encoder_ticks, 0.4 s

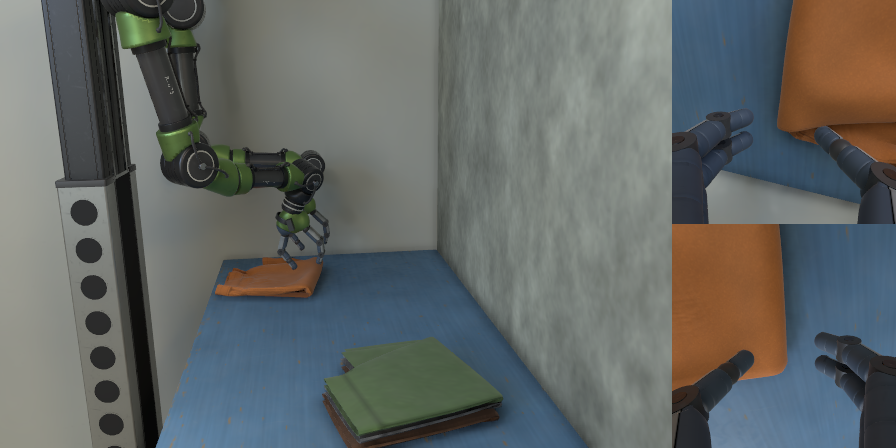R joints -42 7 77 19 -99 48, 388 69 889, 27 1 -96, 96 -10 26, 54, tips 0 -36 146, 12 35 147, -12 36 147. L joints 7 -7 92 -3 -109 -11, 404 258 889, 28 -4 -96, -96 4 -28, 55, tips 0 36 145, 12 -35 146, -12 -35 146. Torso joints 823. Base. Camera 452 -1599 1408, 1 97 -24, 100 -2 -3
1574,2132,2919,2269,918,2588,54,0,-36,146,12,35,147,-12,36,147,2132,1970,3100,2015,804,1926,55,0,36,145,12,-35,146,-12,-35,146,823,0,0,2048

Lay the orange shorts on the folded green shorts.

1571,2140,2905,2263,897,2584,55,0,-36,146,12,36,147,-12,36,147,2121,1975,3092,1988,791,1915,56,0,37,145,12,-36,146,-12,-36,146,823,0,0,2048
